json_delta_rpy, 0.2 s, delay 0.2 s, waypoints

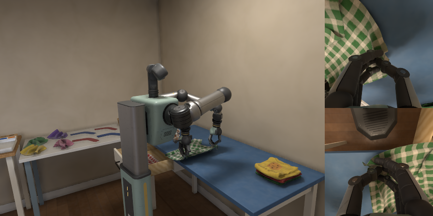R 287 -23 912, 1 3 -100, 8 100 3, 0, tips 0 -1 141, 23 -1 142, 0 14 147, -23 -1 142. L 573 -43 914, -7 8 -99, 65 -75 -11, 0, tips 0 1 141, 23 1 141, 0 -13 147, -23 -2 143. Base. Camera -669 -1098 1559, 57 80 -21, 81 -59 -5

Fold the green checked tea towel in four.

{"right": {"position": {"x": 0.1, "y": 0.4, "z": 1.6}, "thumb": {"thumb_x": 0.0, "thumb_y": 12.9, "thumb_z": -8.0}, "index": {"index_x": 0.0, "index_y": -1.1, "index_z": -0.5}, "middle": {"middle_x": 0.0, "middle_y": -16.6, "middle_z": -6.3}, "ring": {"ring_x": 0.0, "ring_y": -1.3, "ring_z": -0.6}}, "left": {"position": {"x": 0.0, "y": 0.8, "z": 2.4}, "rotation": {"roll": -0.1, "pitch": 0.2, "yaw": -0.4}, "thumb": {"thumb_x": 0.0, "thumb_y": -13.2, "thumb_z": -7.8}, "index": {"index_x": 0.0, "index_y": 0.0, "index_z": -0.1}, "middle": {"middle_x": 0.0, "middle_y": 15.6, "middle_z": -5.8}, "ring": {"ring_x": 0.0, "ring_y": 2.8, "ring_z": -0.9}}, "base": {"forward": -0.2, "left": 0.0, "turn_left": 0.0}}
